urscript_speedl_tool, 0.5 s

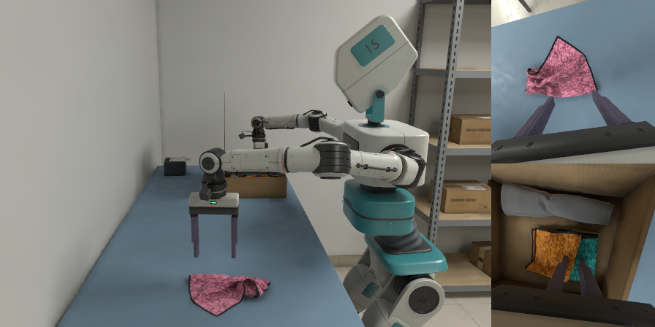R 67 564 2071, 0 100 -10, -4 10 99, 26. L -81 520 1098, 0 100 0, -100 0 5, 91. Base. Camera 611, 0 24 97, 100 0 0

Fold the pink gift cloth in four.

speedl(in_tool([0.001, 0.008, -0.021, -0.08, 0.00, 0.00]), a=5) # right
rq_move(197) # right
speedl(in_tool([0.000, 0.000, 0.000, 0.00, 0.00, 0.00]), a=5) # left
rq_move(74) # left
set_base([0.000, 0.000, 0.000])
